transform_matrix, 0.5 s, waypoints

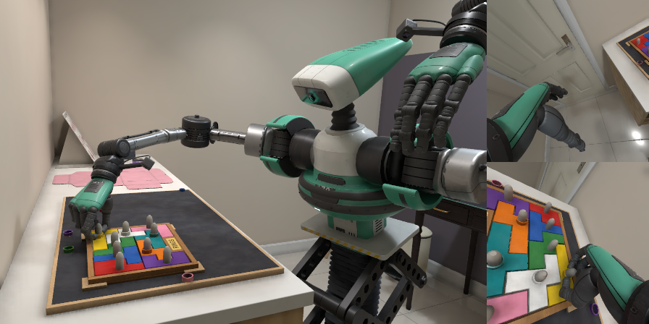R 651 -249 27, 0 0 -100, 77 64 0, 8, tips 18 31 107, 18 62 108, 6 45 64, -10 42 58, -22 41 52. L 402 348 308, 0 0 -100, -100 0 0, 96, tips 15 12 123, 21 -106 124, 4 -106 125, -13 -107 122, -28 -104 102. Base. Camera 902 573 348, -63 -76 -16, -77 63 4
right matrix: -0.639 0.770 -0.003 0.651 0.770 0.639 0.004 -0.249 0.005 0.000 -1.000 0.027; gripper: 0.008; thumb: 0.018 0.031 0.107; index: 0.018 0.062 0.108; middle: 0.006 0.045 0.064; ring: -0.010 0.042 0.058; little: -0.022 0.041 0.052
left matrix: 0.001 -1.000 0.001 0.402 -1.000 -0.001 -0.002 0.348 0.002 -0.001 -1.000 0.308; gripper: 0.096; thumb: 0.015 0.012 0.123; index: 0.021 -0.106 0.124; middle: 0.004 -0.106 0.125; ring: -0.013 -0.107 0.122; little: -0.028 -0.104 0.102
base: 0.000 0.000 0.000

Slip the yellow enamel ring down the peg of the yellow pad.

right matrix: -0.619 0.786 -0.004 0.657 0.786 0.619 0.004 -0.263 0.005 -0.001 -1.000 0.045; gripper: 0.013; thumb: 0.018 0.026 0.107; index: 0.018 0.066 0.109; middle: 0.006 0.044 0.064; little: -0.021 0.041 0.053
